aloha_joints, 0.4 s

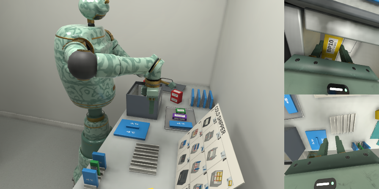R joints 108 67 -112 115 121 -97 75, 399 -332 1092, -1 -1 -100, 2 -100 1, 24. L joints 45 10 -65 95 89 -130 16, 383 10 934, 0 0 -100, -99 16 0, 51. Torso joints 440. Base. Camera 402 -1016 1498, -6 90 -44, 100 8 2
[0.785, 0.170, -1.128, 1.652, 1.561, -2.261, 0.274, 0.46, 1.884, 1.167, -1.949, 2.009, 2.119, -1.697, 1.315, 0.22, 0.440, 0.000, 0.000, 0.000]

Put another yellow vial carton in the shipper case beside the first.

[0.814, 0.177, -1.134, 1.676, 1.617, -2.294, 0.320, 0.51, 1.829, 1.255, -1.914, 1.948, 2.090, -1.706, 0.943, 0.31, 0.440, 0.000, 0.000, 0.000]
